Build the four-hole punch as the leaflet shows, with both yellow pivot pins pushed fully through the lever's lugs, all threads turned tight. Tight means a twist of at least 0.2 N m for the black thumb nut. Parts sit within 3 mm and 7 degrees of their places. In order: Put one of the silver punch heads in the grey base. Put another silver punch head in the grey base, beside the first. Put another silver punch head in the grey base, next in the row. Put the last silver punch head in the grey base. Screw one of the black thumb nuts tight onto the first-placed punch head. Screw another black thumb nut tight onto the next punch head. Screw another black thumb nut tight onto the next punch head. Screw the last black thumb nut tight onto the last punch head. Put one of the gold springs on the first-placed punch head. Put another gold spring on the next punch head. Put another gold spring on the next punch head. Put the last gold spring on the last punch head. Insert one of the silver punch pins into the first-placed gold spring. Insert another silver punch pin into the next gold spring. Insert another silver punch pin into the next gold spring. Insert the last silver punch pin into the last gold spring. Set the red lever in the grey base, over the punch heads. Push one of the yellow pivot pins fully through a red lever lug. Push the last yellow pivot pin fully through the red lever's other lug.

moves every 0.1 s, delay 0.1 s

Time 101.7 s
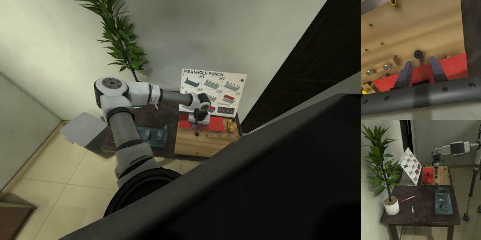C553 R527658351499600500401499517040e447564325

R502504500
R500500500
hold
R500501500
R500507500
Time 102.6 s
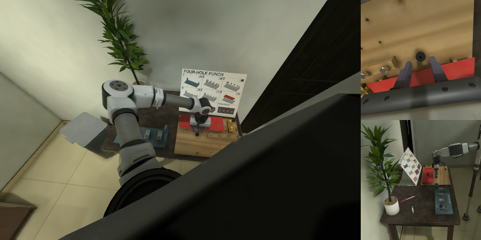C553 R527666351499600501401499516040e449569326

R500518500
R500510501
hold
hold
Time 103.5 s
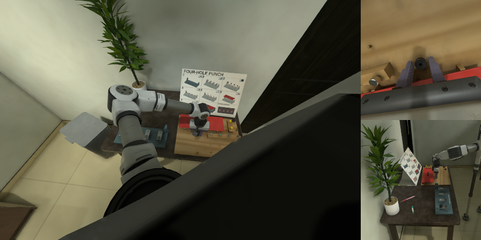C553 R527671351499600501401499516024e450572327

hold
hold
hold
R500500500500500500490
hold
hold
R500501500
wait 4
R499493500
R498483500500499500500
R491469501500493500500
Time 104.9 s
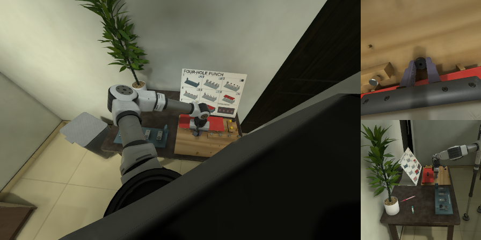C553 R527669351499600501401499516024e449571326

R482460501500487500500
R470461501500479500500
R462469501500472500500
R457480502500468500500
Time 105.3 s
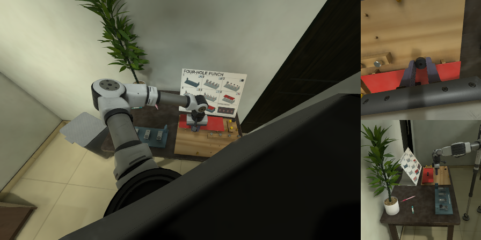C553 R518655351500600502400500494024e439561319

R456487502499468500500
R456493502499468500500
R456497501500468500500
R456499501500468500500
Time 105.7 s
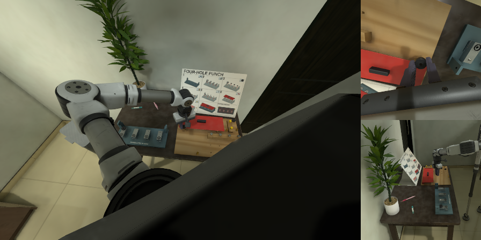C553 R498650352500600501416500445024e427556307

R457500502500468500500
R457500502500468500500
R456500502500468500500
R456500502500468500500
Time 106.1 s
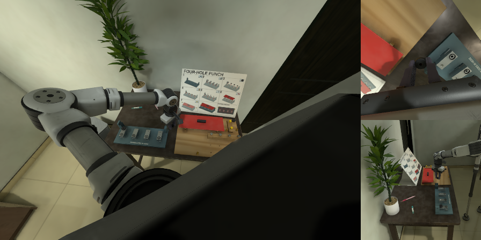C553 R483649352500600501444501417024e419555296

R456500502500468500500
R457500502500468501500
R456500501500468501500
R457501501500468500500
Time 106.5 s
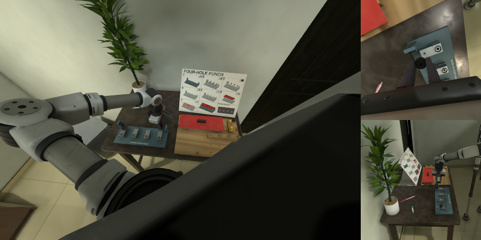C553 R462649353499600501492501400024e413553287

R456501502500468500500
R456501502500468500500
R456501502500468500500
R456502502500468500500
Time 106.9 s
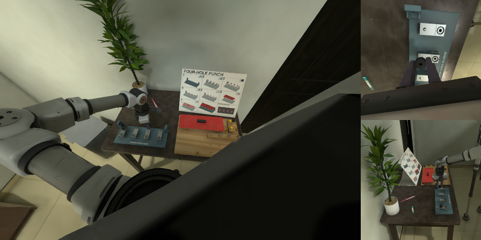C553 R447650354499600501532501405024e410553279

R458504502500469500500
R462510502500472501500
R469517501500477501500
R481521500500486501500
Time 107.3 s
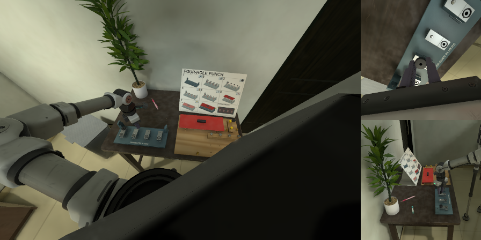C553 R430652354499600501568501426024e408555275

R492519500
R500511500
R501504501
hold
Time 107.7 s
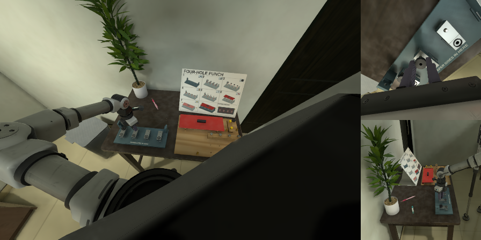C553 R427659354498600501573502432024e408558276

R500500500
hold
R500501500500499499500
R500504501
R500505501
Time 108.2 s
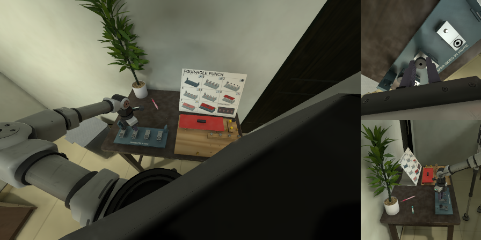C553 R427659354499600501574501433024e408558276

R501506500
R501505500
R500505500
hold
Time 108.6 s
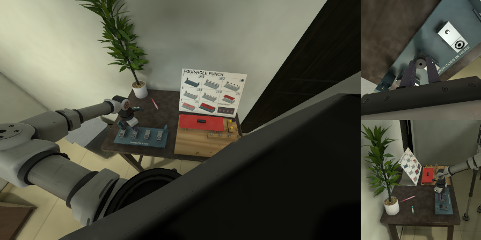C553 R427661354499600500574501433024e408560277

hold
R500501501501517500500
R500500501501535500500
R500500501501550500500
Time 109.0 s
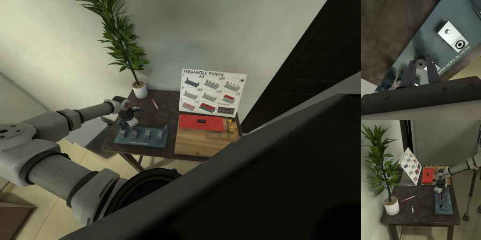C553 R426666354499600500557501418024e407565277

R500500501501558500500
R500500501501562500500
R500500501501564500500
R500500500501564500500
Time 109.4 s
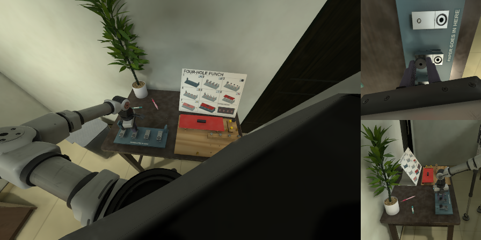C553 R427662355499600500477500403024e407562276

R500500500501564500500
R500500500501563500500
R500500500501563500500
R500500500501563500500
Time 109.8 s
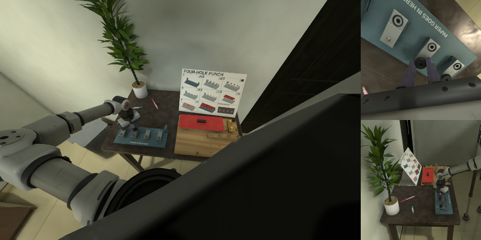C553 R427662355499600501410500457024e407564275

R500500500500564500500
R500500500500564500500
R500500500500564501500
R499500500500564501500
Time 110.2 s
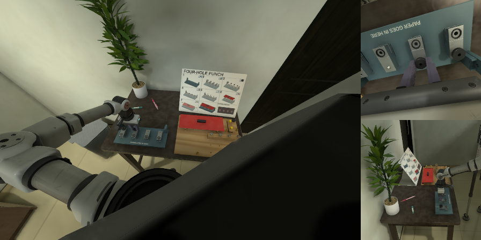C553 R427662355499600501410499543024e406565274

R499500500500564501500
R499500500500563501500
R499500500501563501500
R499500500501564501500
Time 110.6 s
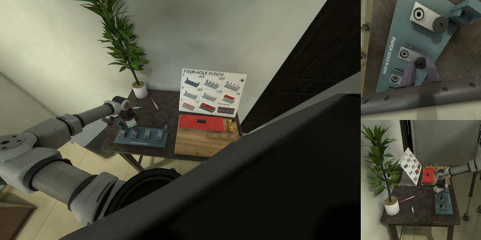C553 R427662354500600501477499597024e406566274

R499500500501564501500
R499500501501564501500
R499500501500563501500
R499500501501563501500
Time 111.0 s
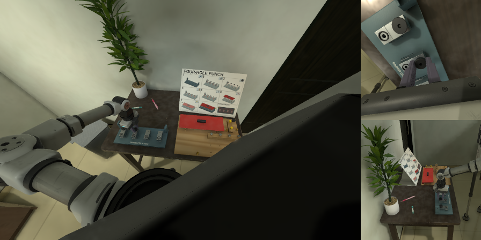C553 R427662354500600501561500579023e406567274

R499500501501562501500
R499500501501556501500
R499500501500545501500
R499500501500527501500
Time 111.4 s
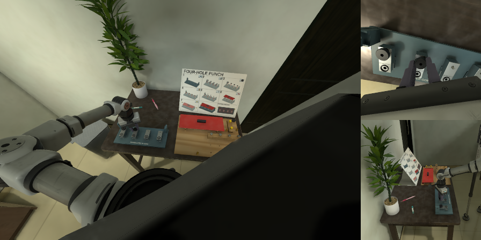C553 R427666354500600501598500520023e405572273

hold
hold
hold
R499500501500500501510
R500500501500500501508
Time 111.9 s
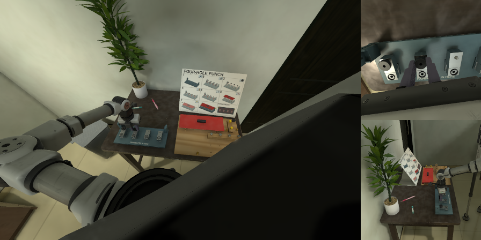C553 R427666354500600501600500504023e405572273

hold
hold
R500500500500491500500
R500500500500475500500
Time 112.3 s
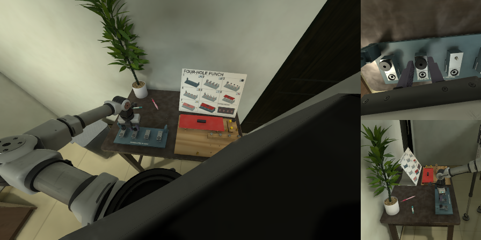C553 R427662354499600501600501508031e406568274

R500500500500459500500
R500500500501446500500
R500500500501439500500
R500500500500437499500e500501500
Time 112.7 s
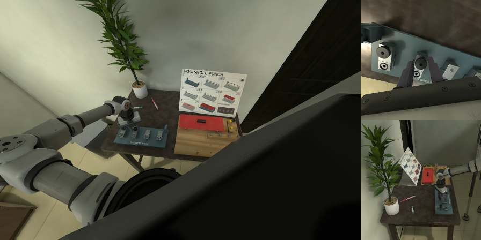C553 R427662354499600501579500561031e406567274

R500500501500437499500
R500500500500436499500
R500500500500436500500
R500500500500436500500
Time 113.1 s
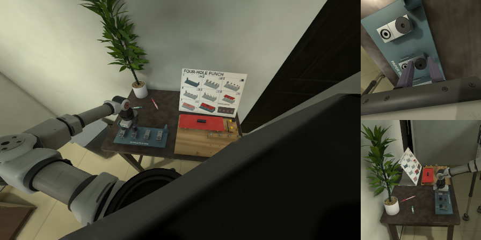C553 R427661355499600501502499600031e406566274

R500500500500436500500
R500500500500437500500e500500500
R500500500500437500500
R500500500500436500500
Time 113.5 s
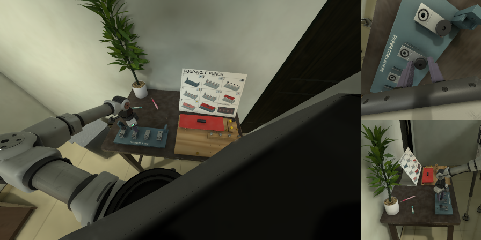C553 R427661355499600501424499564031e406566274

R500500500500436500500
R500500500501437500500
R500500500501437500500
R500500500500436500500
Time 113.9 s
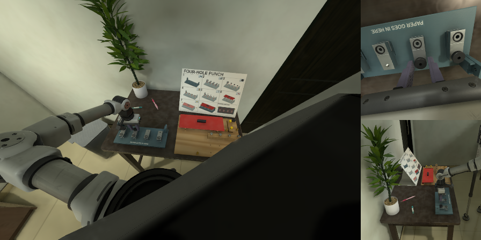C553 R427662355499600501402499481031e406564275

R500500500500436499500
R500500500500436499500
R500500499500436500500
R500500500500437500500e501497502
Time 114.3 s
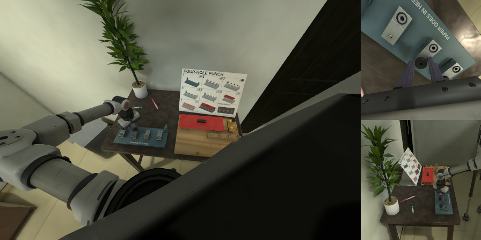C553 R427661355499600501464501407031e407562275

R500500500500437500500
R500500500500436500500
R500500500500441500500
R501500500500449500500
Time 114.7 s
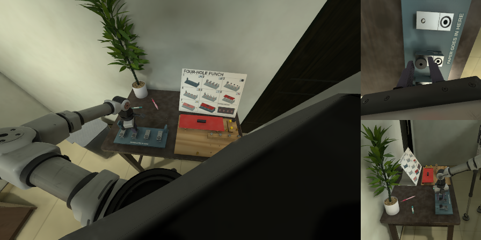C553 R427662355499600501540501408031e407561276

R500500500500464500486
R500500500500482500500
hold
hold
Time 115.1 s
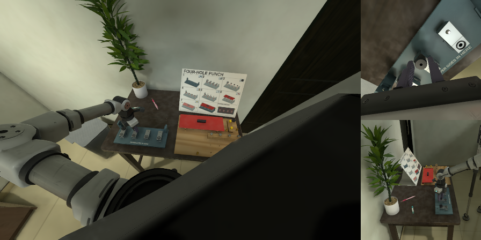C553 R427662355499600501574502433031e408560277

hold
hold
hold
hold
R500500500500509500490
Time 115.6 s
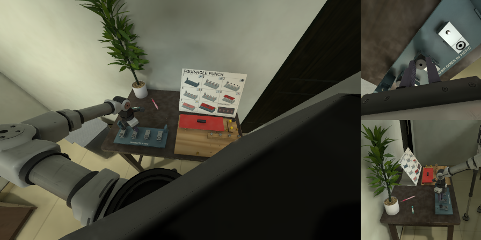C553 R427662355499600501573501432024e408560277

R500500500500525500500
R500500500500541500500
R500500500500554500500
R500500500500561500500
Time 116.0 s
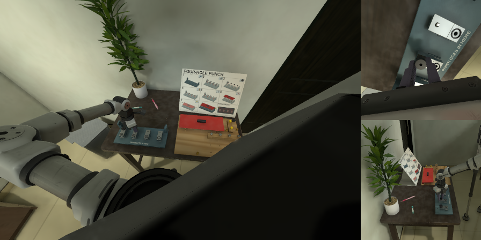C553 R427662354499600501521501402023e407561276

R500500501500563500500
R500500501500563500500
R500500501500564500500
R499500500500564500500
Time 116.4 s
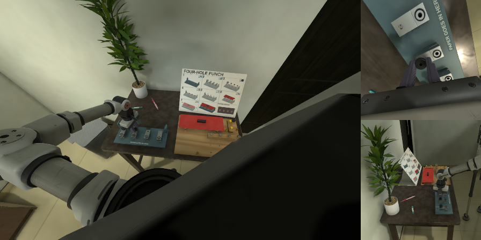C553 R427666354499600500437500423023e406567275

R499500500501564500500
R500500501501563500500
R500500501500563500500
R500500501500564500500
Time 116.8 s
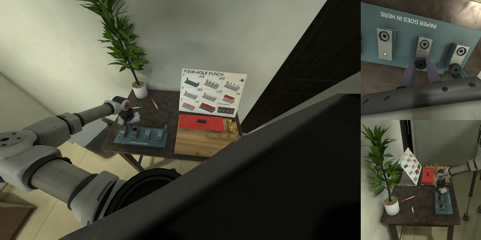C553 R427662354499600500400499500023e406565275

R500500501501564500500
R500500501501564500500
R500500501501564500500
R500500501501564500500
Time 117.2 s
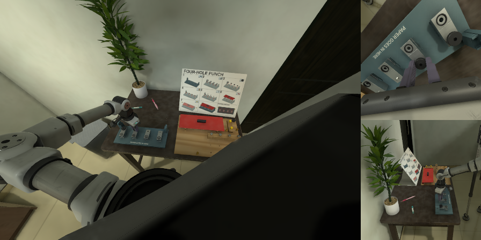C553 R427662354499600500438499578023e406566274

R500500501501564501500
R500500501501563500500
R500500501500563500500
R500500501501564500500
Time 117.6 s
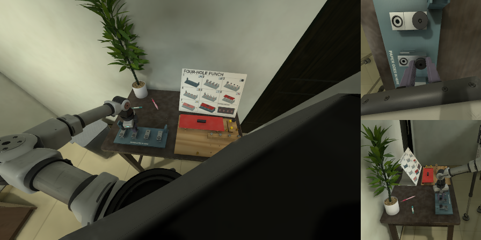C553 R427662354499600500521500598023e406567274

R500500501501564500500
R500500501500564500500
R500500501500564500500
R500500501501559500500
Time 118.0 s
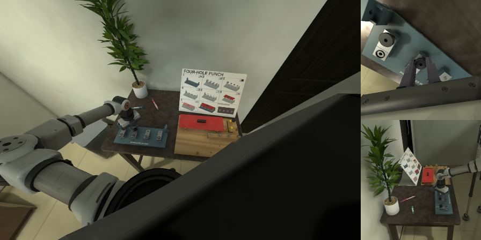C553 R427666354499600500584500554023e405572274

R500500501501551500500
R499500501501536500500
R500500501501518500500
hold
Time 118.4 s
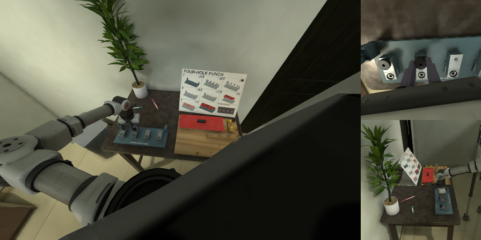C553 R427666354499600501600501504023e405572273

hold
R500500501500500500510
R499500501500500500508
hold
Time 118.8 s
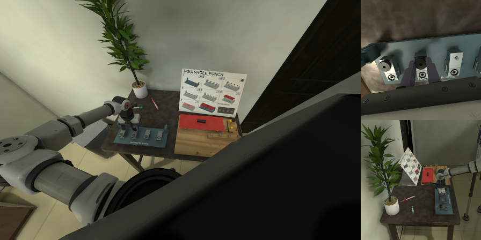C553 R427666354500600500600500503023e405572274

R500500501501499501500
hold
R500500500
R499500499500497500500
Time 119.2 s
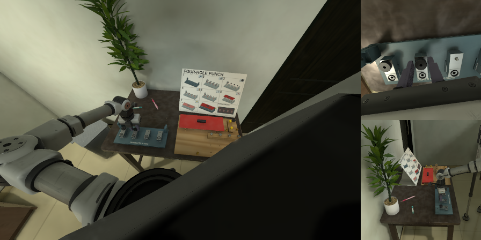C553 R427662355499600501600501504031e406568274

R500500499500483499500
R500500500500467499500
R500500500500452500500
R500500500500442500500
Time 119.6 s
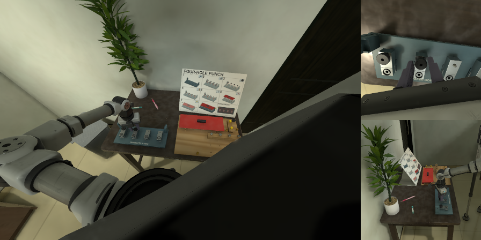C553 R427662355499600501585500552031e406568274

R500500500500437500500
R500500500500436500500
R500500500500437500500
R501500500500437499500
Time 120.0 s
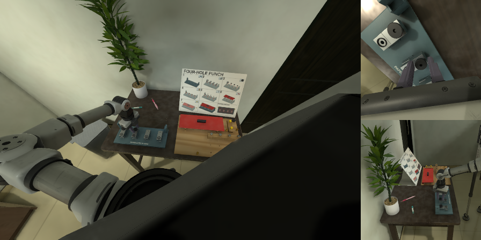C553 R427662355499600501513499599031e406567274

R500500500500436499500
R500500500500436500500e500500500
R500500500500437500500
R501500500501437500500
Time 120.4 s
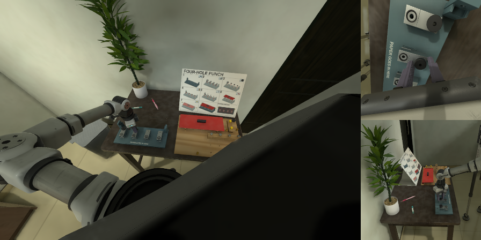C553 R427662355499600501431499573031e406566274

R500500500500436500500
R500500500500436500500
R500500500500436500500
R500500500500437500500
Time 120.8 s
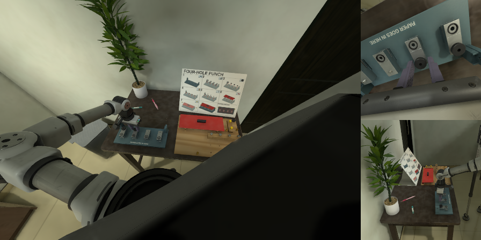C553 R427662355499600501400499491031e406565275

R500500500500437500500
R500500500500436500500
R500500500501436500500e500500500
R500500500501436500500
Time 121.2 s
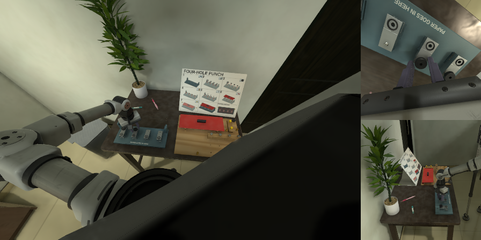C553 R427662355499600501444500417031e407564275

R500500499500437499500
R500500500500437499500
R500500500500436500500
R500500500500437500500
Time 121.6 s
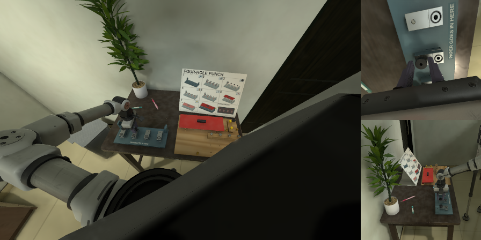C553 R427662355499600501529501404031e407563276

R500500500500445500500
R500500500500456500486
R500500500500474500500
R500500500500489500500
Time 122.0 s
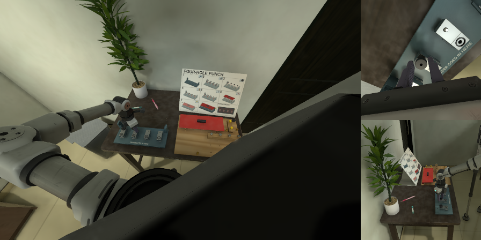C553 R427662355499600501572502431031e407561276

hold
hold
hold
R500500500500503500500
R500500500500517500500
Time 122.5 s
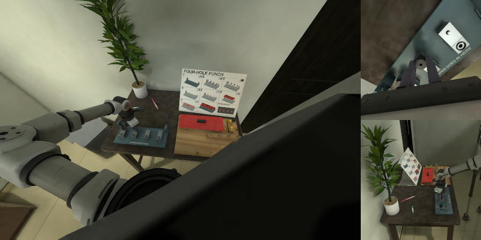C553 R427662355499600501573502432024e407561276

R500500500500533500490
R499500500500548500500
R499500500500558500500
R499500500500563500500
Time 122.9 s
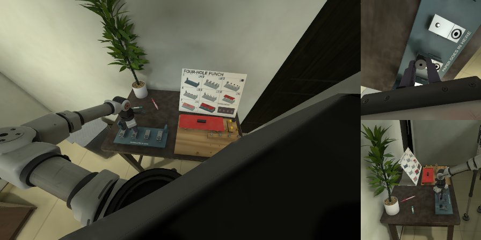C553 R427662354499600501521501402024e407562276

R499500501500564501500
R499500501500563501500
R499500501500563501500
R499500501500564501500
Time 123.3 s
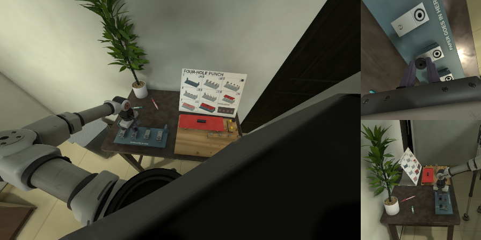C553 R427666354500600501446500416023e406568275

R499500501500564501500
R499500501500564501500
R499500501500564501500
R499500501501564501500
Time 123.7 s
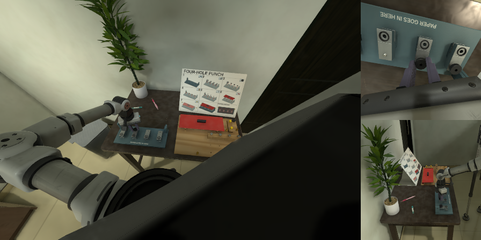C553 R427666354500600500400500501023e406570275

R500500501501563501500
R500500501501563501500
R500500501500564501500
R500500501500564501500
